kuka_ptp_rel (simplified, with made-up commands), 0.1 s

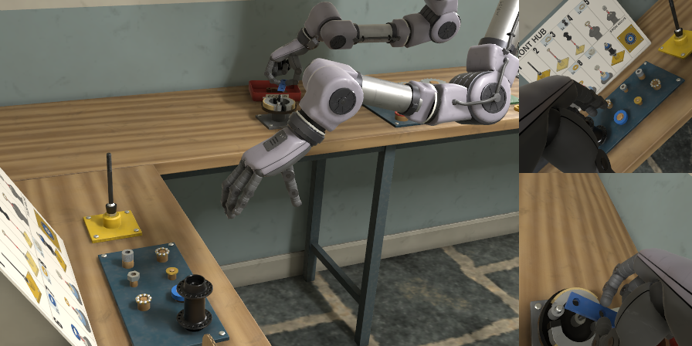R joints -24 17 116 -9 -63 44, 347 -391 886, 0 0 -100, 86 -52 0, 5, tips 16 31 108, 22 58 110, 5 44 64, -12 42 57, -28 39 52. L joints 22 22 83 23 -68 -3, 593 425 960, 0 0 -100, -100 0 0, 96, tips 15 12 123, 26 -105 124, 5 -106 125, -16 -106 122, -40 -102 103. Torso joints 570. Base. Camera 860 1470 1524, -22 -88 -43, -97 22 5

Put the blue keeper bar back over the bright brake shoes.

R: PTP_REL {A1 0.35, A2 -0.08, A3 -0.70, A4 0.28, A5 0.58, A6 -0.45}
R: GRIP(0.0)
L: PTP_REL {A1 0.08, A2 -0.07, A3 -0.08, A4 -0.05, A5 0.01, A6 -0.02}
